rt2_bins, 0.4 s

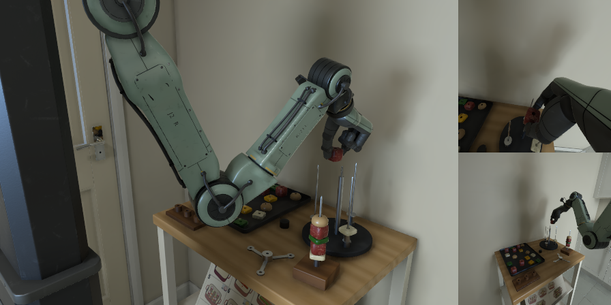R 584 -123 272, 10 34 -94, 96 -30 0, 15, tips 20 34 148, 21 81 150, 8 54 76, -13 52 67. Base. Camera -253 -614 584, 65 69 -32, 73 -69 -1

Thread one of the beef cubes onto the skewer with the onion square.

0 127 85 116 128 128 127 255 128 128 128 128 128 128 128 128 128 128 128 128 128 128 128
